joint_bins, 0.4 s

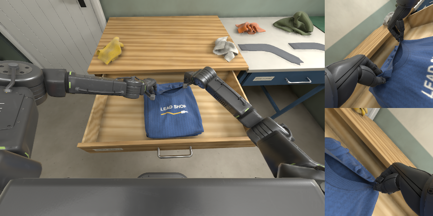R joints 41 30 -47 90 27 -59 31, 619 -135 111, 14 3 -99, 96 23 14, 0, tips 12 34 105, 18 45 106, 4 36 105, -11 38 102, -24 40 92. L joints 85 33 -115 102 22 -39 89, 559 43 121, 16 -16 -97, -90 37 -21, 0, tips 13 -30 106, 19 -43 106, 4 -43 108, -11 -39 103, -23 -40 92. Torso joints 664. Base. Head 0 57. Camera 124 0 639, 54 0 -84, 0 -100 0

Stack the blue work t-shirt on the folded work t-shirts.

138 116 126 108 133 122 124 0 128 128 128 128 128 128 128 128 128 128 128 128 128 128 128 130 121 128 95 175 147 130 0 128 128 128 128 128 128 128 128 128 128 128 128 128 128 128 128 128 128 128 128 128
